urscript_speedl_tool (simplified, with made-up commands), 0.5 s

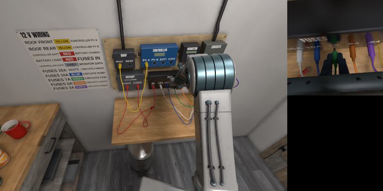R 203 554 679, -6 85 53, 99 0 11, 12. Base. Head 15 43. Camera 1577, 0 68 73, 100 0 0

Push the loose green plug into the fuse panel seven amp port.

speedl(in_tool([0.023, 0.000, 0.016, 0.00, 0.03, 0.00]), a=5)
rq_move(255)
set_base([0.000, 0.000, 0.000])
set_head([0.00, 0.00])
